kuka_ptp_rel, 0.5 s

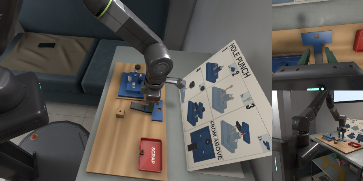R joints 21 55 79 0 47 14, 553 -256 824, 0 0 -100, -57 -82 0, 47. Torso joints 464. Camera 312 -538 1346, 33 55 -77, 87 -48 3

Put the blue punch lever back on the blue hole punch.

PTP_REL {A1 0.00, A2 -0.03, A3 0.31, A4 0.44, A5 -0.57, A6 -0.38}
